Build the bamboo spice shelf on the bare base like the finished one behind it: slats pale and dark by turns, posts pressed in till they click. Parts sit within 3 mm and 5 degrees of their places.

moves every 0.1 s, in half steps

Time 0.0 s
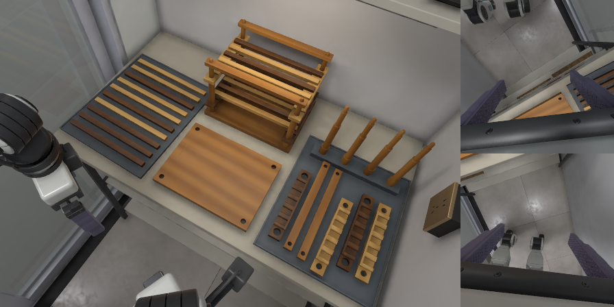C559 R488642253500600500559500419128e496585179 L429652311500600500441500581128e359599333

R500500500500500500460 L500500500500500500460
R511504498500500500460 L502502509500492500460
R529512496500500500460 L507508520500478500460
R550520493501500499500 L510512529500468500500
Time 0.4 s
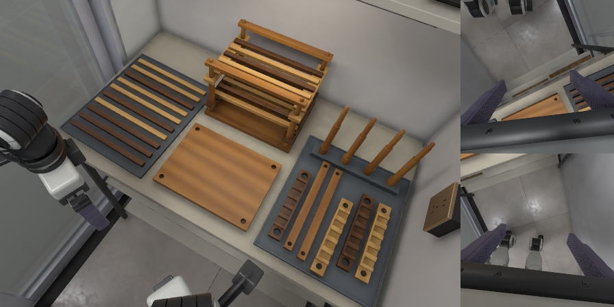C559 R493643253500600500559500419112e497586178 L430653314500600500432500573116e359599333

R567526491502498496460 L511512533500464500460
R578530491506498492460 L511512533500462500460
R585532493511496488460 L511512533500462500460
R584530492511496485460 L509512535500462500460
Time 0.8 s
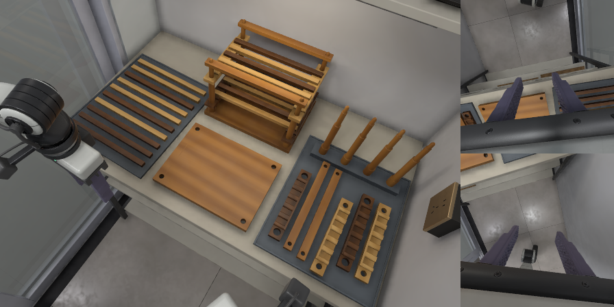C559 R510650251507600506561501421063e500591173 L433655321500600499414500551048e359600333

R574526493511496485471 L509512535501462499466
R557520495508498488500 L512512535501464499500
R540512496505498493500 L512512535500464500500e507496499
R523506498 L511514533500462500500
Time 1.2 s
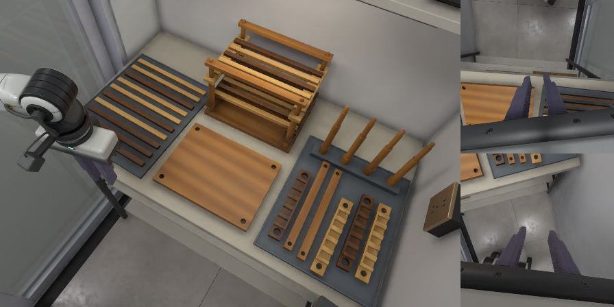C559 R522654250513599511563500422045e502595168 L435658329500600499403500524024e361601334

R507504499501500499500 L509512535500462500500
L509512535500464500500
L511512533503464500500
L511512533503462500500
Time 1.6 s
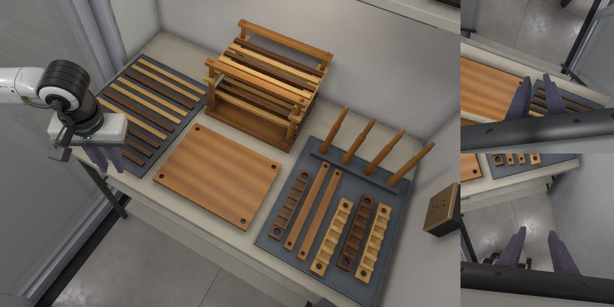C559 R522654250514598511563500422045e503595168 L437661336500600500400500496024e362602334

L511512533500462500500
L511512533500462500500
L512514535500464500500
L512512535501464499500
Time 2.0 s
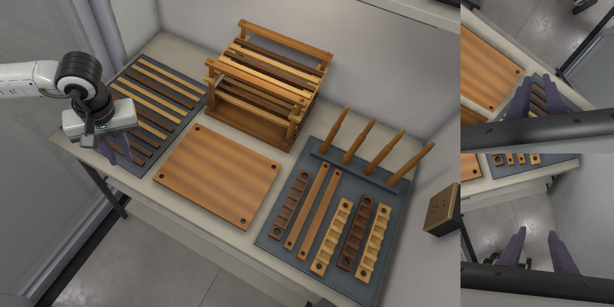C559 R522654250514598511563500422045e503595168 L440663343499600499404499471024e366603334

L509512535501462499500
L508510530501466499500
L509510525500472500500
L506506516500482500500
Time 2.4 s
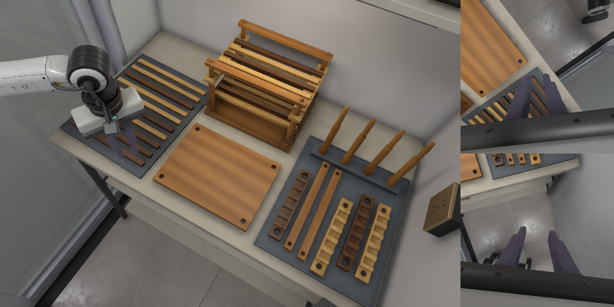C559 R522654250514598511563500422045e503595168 L442666350500600500415500447024e369604333

L502502509
L500500503
hold
hold
B503500503
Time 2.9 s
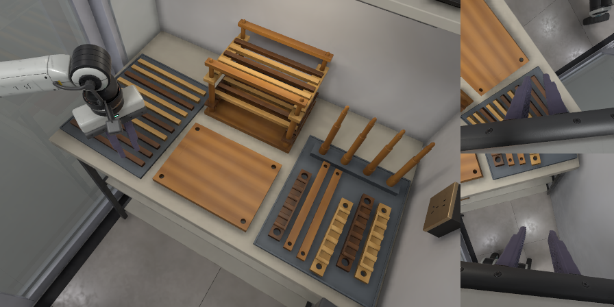C559 R522654250514598511563500422045e503595168 L442666351500600500417500445024e369604333

B512500510
B524500519
B536501528
R503502506 L500504503 B545502536
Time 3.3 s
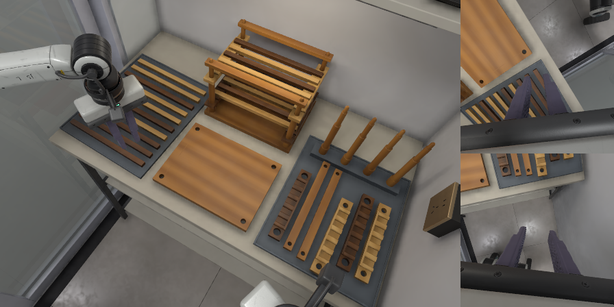C559 R526654262513598512567500425045e512595180 L441666359500600500420500440024e369604338

B553502542
L499500501500498500500 B559502547
B563503550
B564503551
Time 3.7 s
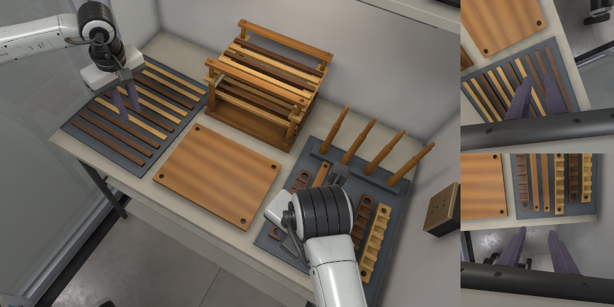C559 R536654299511598514576500436045e533595215 L438666382500600500430500429024e369604351

L499502501 B562503550
B559503547
B554502543
B546502538
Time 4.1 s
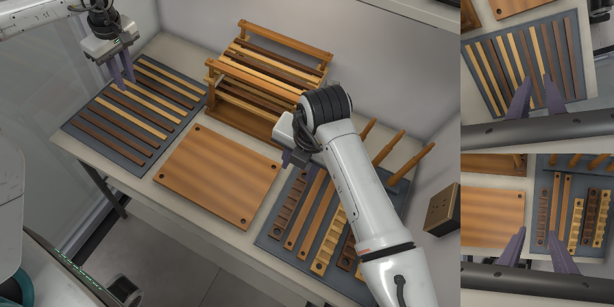C559 R540654338509598515585500447045e549595254 L431666406500600500441500419024e368604365

B537501530
B527501521
R500498497501500499500 L501498499 B515500512
R502498496 L503498497
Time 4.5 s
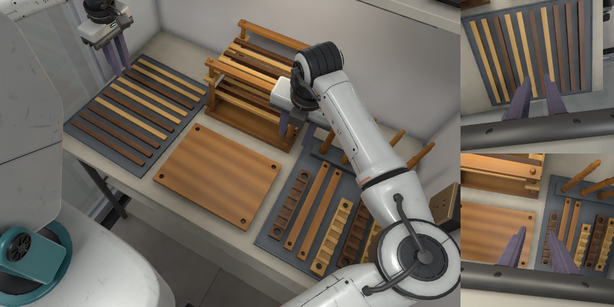C559 R540654356508598516588500453045e555595274 L426666417500600500446500416024e366604371

hold
R500498497
hold
hold
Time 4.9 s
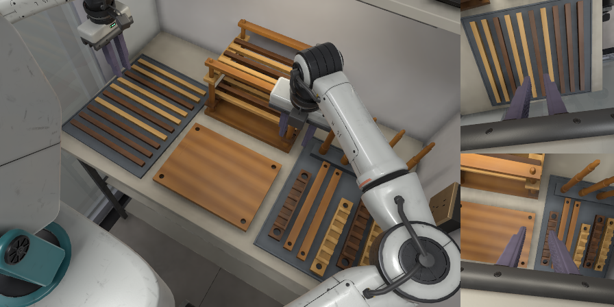C559 R540654356509598516589500454045e555595273 L427666416500600500447500415024e366604371

hold
hold
R518506508503498497500
R536514516507498496500
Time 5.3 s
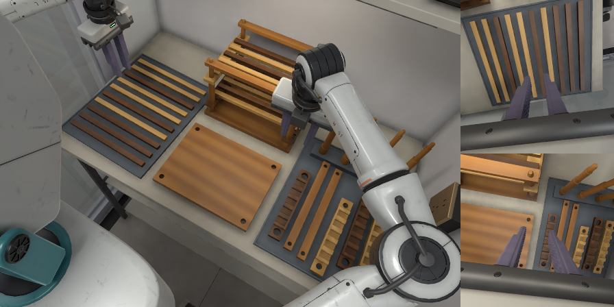C559 R542654357509598517589500454045e556595273 L426666416500600500447500415024e366604371

R555522523512498495500
R569526529515496492500
R576532534517494492500
R579532534517494492500
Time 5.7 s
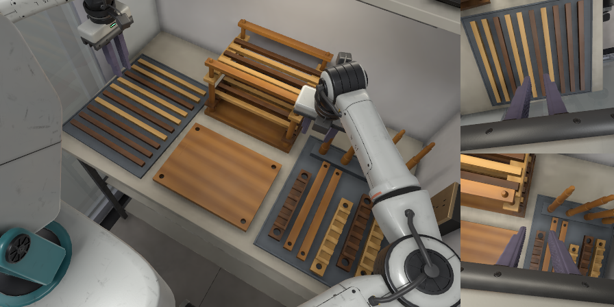C559 R558661364513595529590500457045e559600270 L426666416500600500447500415024e366604371

R572530532516494491500
R561526529515496492500
R541518525512496495500
R525510518507498496500
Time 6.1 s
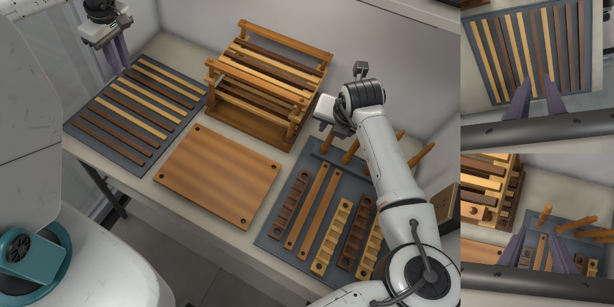C559 R570666370516591538592500461045e561606269 L427666416500600500447500415024e366604371

R509504510
hold
R500500500
hold
R501500501
R511502509
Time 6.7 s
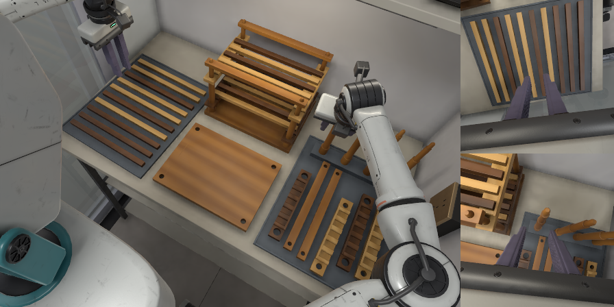C559 R571667371517591539592500460045e561606269 L427666416500600500447500415024e366604371

R520506520
R522506531
R518504538
R514502533
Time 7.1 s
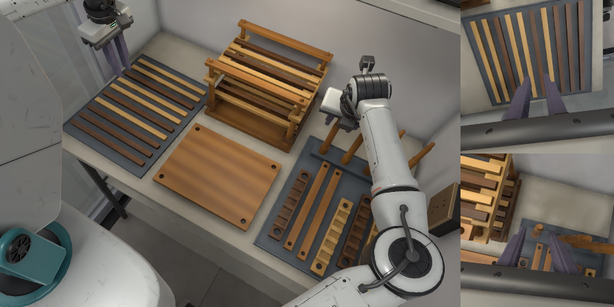C559 R575668377517591539592500460045e557608276 L427666416500600500447500415024e366604371

R511500528
R506498516
hold
hold
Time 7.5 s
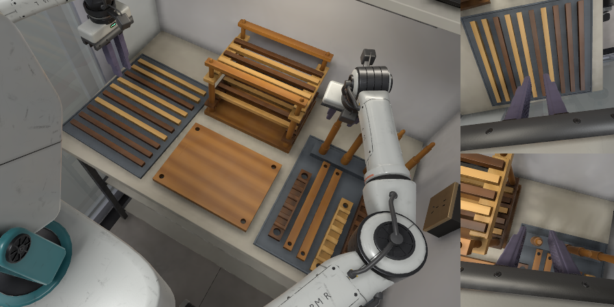C559 R576668380517591539592500461045e555609280 L427666416500600500447500415024e366604371

R501500499500500500460
R501500499500500500460
R500500500500500500460
hold
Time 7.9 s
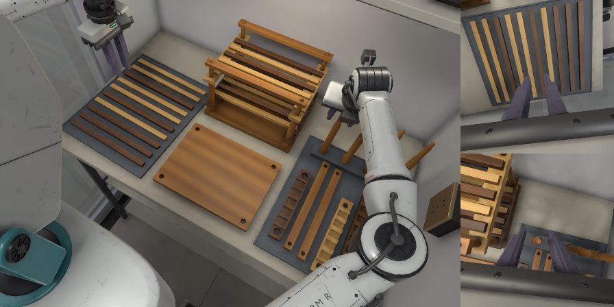C559 R577668380517591539592500461045e555609280 L427666416500600500447500415024e366604371

hold
R500500500500500500472
hold
hold
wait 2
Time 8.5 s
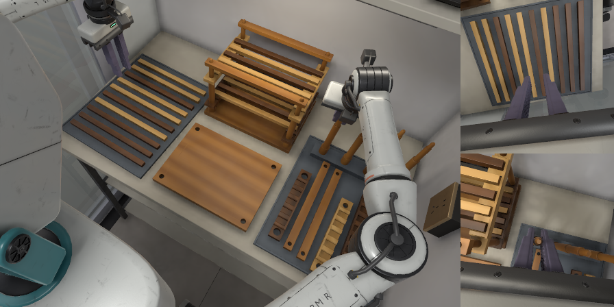C559 R577668380517591539592500461013e555609280 L427666416500600500447500415024e366604371

R500482500
R497464497
R484460485500496500500
R466468468500490500500
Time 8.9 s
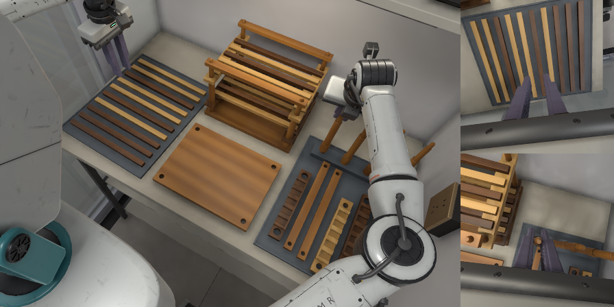C559 R574661378516591539593500462013e556606278 L426666416500600500447500415024e366604371

R441476456500484500500e524476446
R419482452500482500500
R406490461499482501500
R399494478499480501500
